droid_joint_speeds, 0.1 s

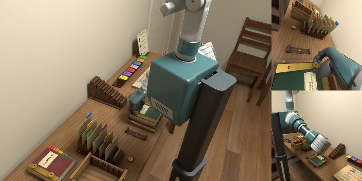R joints 49 63 -92 128 60 -37 -13, 305 -75 78, -1 0 -100, 18 98 0, 13, tips 13 31 123, 24 58 124, 6 61 125, -10 43 56, -22 42 51. Torso joints 792. Base. Camera -325 664 955, 53 -60 -60, -70 -71 9

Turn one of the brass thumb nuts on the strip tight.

[-0.93, -0.06, 0.64, 0.32, -1.82, -0.62, 2.39, 1.00, 0.000, 0.000, 0.000, 0.000, 0.000, 0.000, 0.000, 0.000, 0.000, 0.000, 0.000, 0.000, 0.000, 0.000, 0.000, 0.000, 0.000, 0.000, 0.00]
